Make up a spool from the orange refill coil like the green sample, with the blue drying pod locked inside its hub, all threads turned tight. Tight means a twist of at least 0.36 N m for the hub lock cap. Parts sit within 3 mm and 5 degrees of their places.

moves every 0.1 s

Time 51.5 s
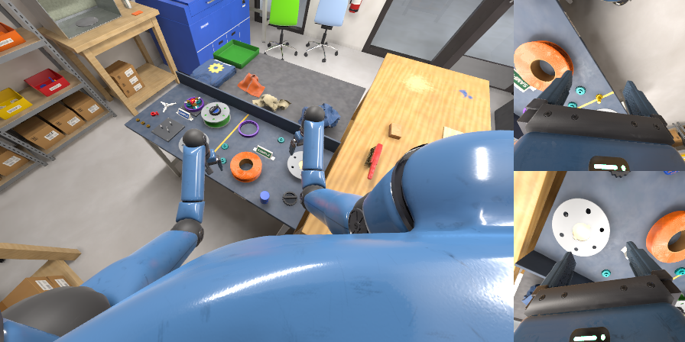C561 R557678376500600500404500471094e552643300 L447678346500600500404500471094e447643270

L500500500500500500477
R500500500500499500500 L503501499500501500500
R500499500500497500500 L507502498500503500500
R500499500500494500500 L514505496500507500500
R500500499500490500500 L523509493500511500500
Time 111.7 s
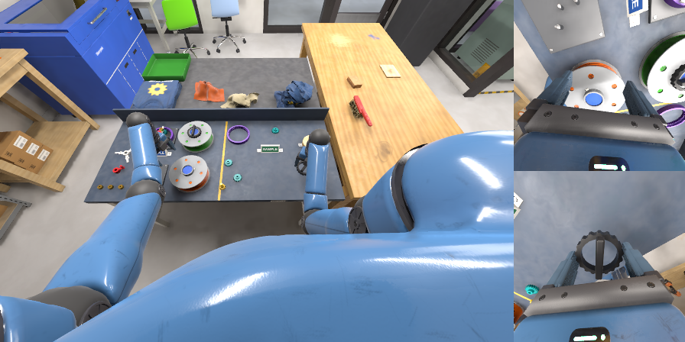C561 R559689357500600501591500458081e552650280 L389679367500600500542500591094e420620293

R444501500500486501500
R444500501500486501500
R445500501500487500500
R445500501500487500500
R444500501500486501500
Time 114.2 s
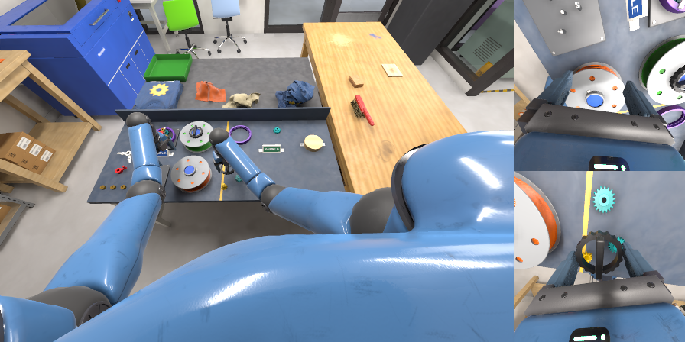C561 R463689358499600500593501536081e516637298 L388678367499600500542500591094e419620293

B512545501
B514553501
B516558501
B517558501
B516554500
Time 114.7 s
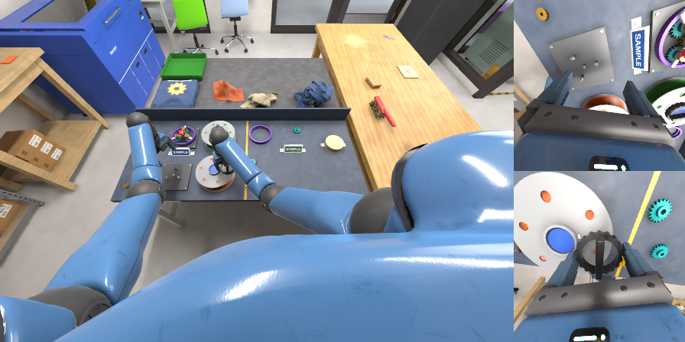C561 R465690358500600500593500536081e522637298 L390679367500600500542500591094e425620293

B514547500
B511538500
B507526501
B503513500
hold
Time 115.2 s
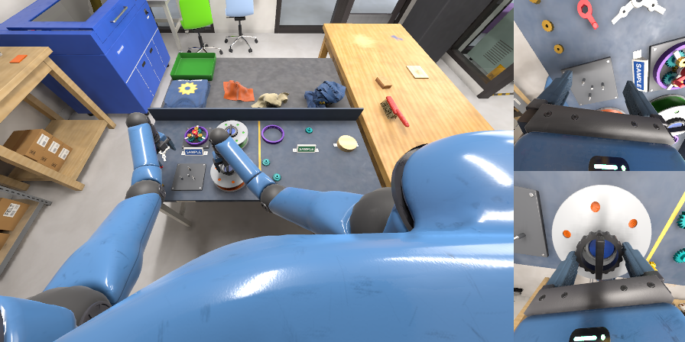C561 R465690358500600500593500536081e519637298 L390680367500600500542500591094e422620293

hold
hold
hold
hold
hold
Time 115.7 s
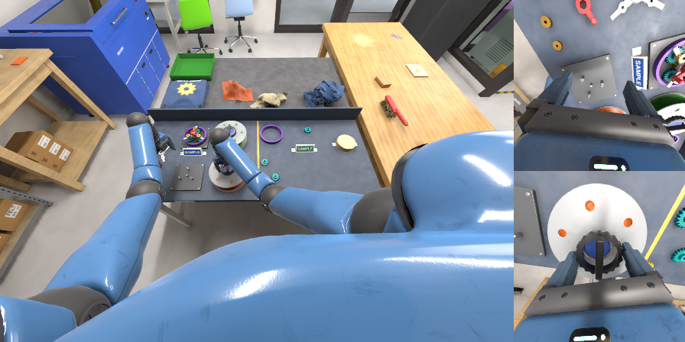C561 R464690358499600500593501536081e517637298 L389679367500600500542500591094e420620293

hold
hold
hold
hold
R501501500
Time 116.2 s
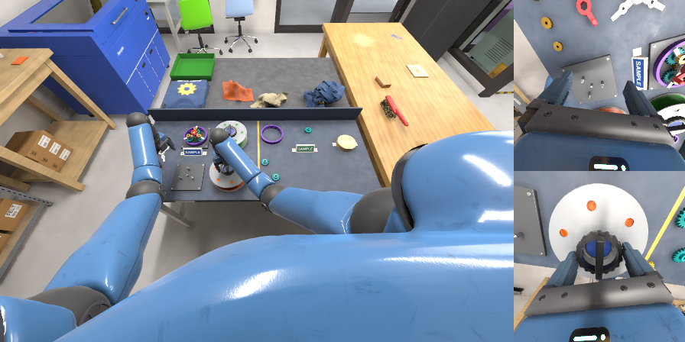C561 R464690358499600500593501536081e516637298 L389679367500600500542500591094e420620293

R500503501
R499506501
R500508500
R501508499
R501506500
